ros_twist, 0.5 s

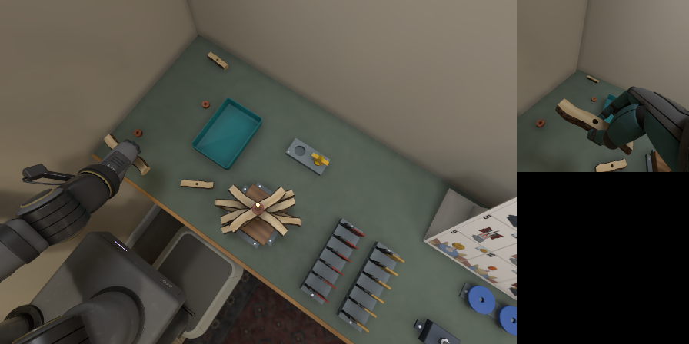R 381 188 229, 4 43 -90, 100 -8 0, 8, tips 13 24 104, 13 52 105, 6 38 52. Base. Camera 417 -138 729, 19 13 -97, 57 -82 0

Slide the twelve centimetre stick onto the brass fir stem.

twist: {linear: {x: 0.056, y: -0.199, z: 0.126}, angular: {x: -0.01, y: 0.01, z: -0.20}}
gripper: {position: 0.000}
thumb: {thumb_x: 0.000, thumb_y: 0.000, thumb_z: 0.000}
index: {index_x: 0.000, index_y: 0.000, index_z: 0.000}
middle: {middle_x: 0.000, middle_y: 0.000, middle_z: 0.000}
cmd_vel: {linear: {x: 0.000, y: 0.000}, angular: {z: 0.000}}
